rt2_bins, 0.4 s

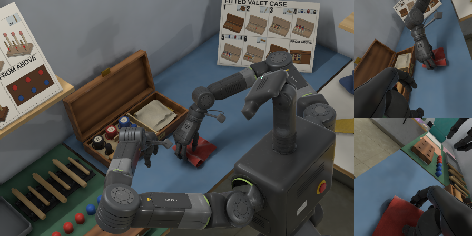R 444 -40 31, 0 0 -100, 0 100 0, 38, tips 15 20 124, 24 73 125, 6 73 125, -10 40 62, -21 39 56. L 431 158 182, 0 0 -100, -53 85 0, 43, tips 15 -18 124, 24 -76 125, 6 -76 125, -10 -40 66, -21 -40 59. Base. Camera -484 926 1496, 51 -51 -69, -73 -68 -5

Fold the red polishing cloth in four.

0 128 140 129 128 128 128 148 128 129 128 128 128 128 128 127 128 128 128 130 128 128 130 128 128 128 128 128 128 140 128 128 128 128 128 128 128 128 128 128 128 128 128 128 128 128 128 128
